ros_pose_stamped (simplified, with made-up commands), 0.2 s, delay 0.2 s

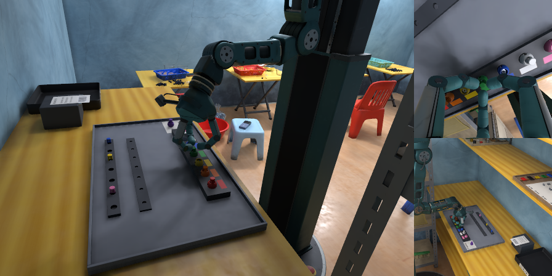R 356 8 43, 2 -1 -100, -96 -29 -2, 16, tips 0 -17 136, 14 8 136, -14 8 136. Base. Camera 671 536 394, -50 -74 -46, -84 54 5
pose: {position: {x: 0.3562, y: 0.0084, z: 0.0430}, orientation: {x: -0.802, y: 0.597, z: -0.013, w: 0.003}}
gripper: {position: 0.0161}
thumb: {thumb_x: 0.0000, thumb_y: -0.0167, thumb_z: 0.1364}
index: {index_x: 0.0140, index_y: 0.0081, index_z: 0.1365}
middle: {middle_x: -0.0140, middle_y: 0.0081, middle_z: 0.1360}
base: {forward: 0.0000, left: 0.0000, turn_left: 0.000}

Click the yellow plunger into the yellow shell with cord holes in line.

pose: {position: {x: 0.3935, y: -0.0082, z: 0.0524}, orientation: {x: -0.790, y: 0.613, z: -0.009, w: 0.001}}
gripper: {position: 0.0196}
thumb: {thumb_x: 0.0000, thumb_y: -0.0182, thumb_z: 0.1363}
index: {index_x: 0.0156, index_y: 0.0093, index_z: 0.1365}
middle: {middle_x: -0.0155, middle_y: 0.0092, middle_z: 0.1360}
base: {forward: -0.0001, left: 0.0000, turn_left: 0.000}
